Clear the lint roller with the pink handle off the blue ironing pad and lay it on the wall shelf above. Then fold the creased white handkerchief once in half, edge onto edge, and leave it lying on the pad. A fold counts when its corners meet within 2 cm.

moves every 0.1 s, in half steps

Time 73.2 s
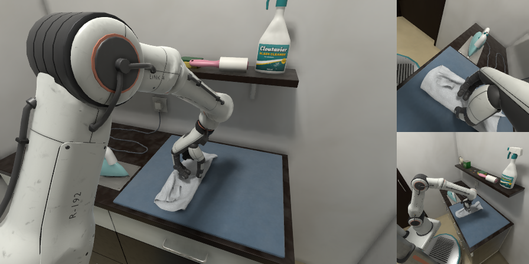C531 R494629393519598492408520533028t521542677i533591678m509591678r486557594l469555585e468512314

R547502559
R537506547
R521514527
R508520510
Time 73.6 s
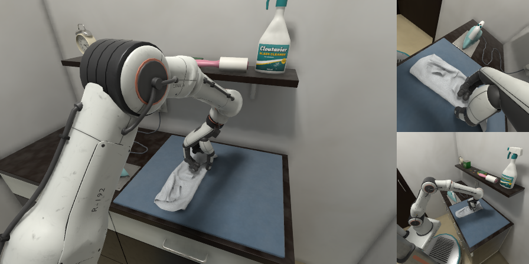C531 R502631404519598492408521533028t521542677i533591678m509591678r486557594l469555585e474519323

R502524502
R496522499
R485514501
R476502505
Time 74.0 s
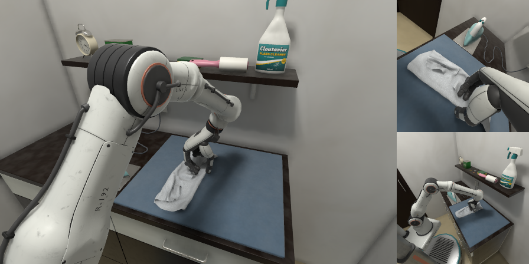C531 R502636405519598493408521533028t521542677i533591678m509591678r486557594l469555585e474521325

R470496508
R470498508
R469498510
R472498508
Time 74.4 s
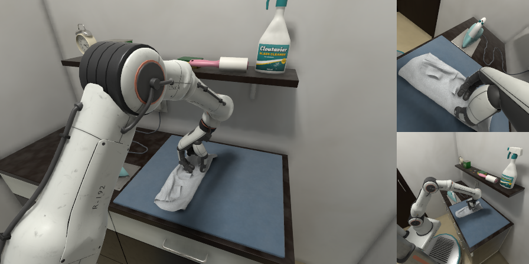C531 R496636407520598493408521533028t521542677i533591678m509591678r486557594l469555585e471520325

R470498508
R470498508
R470498508
R472498508
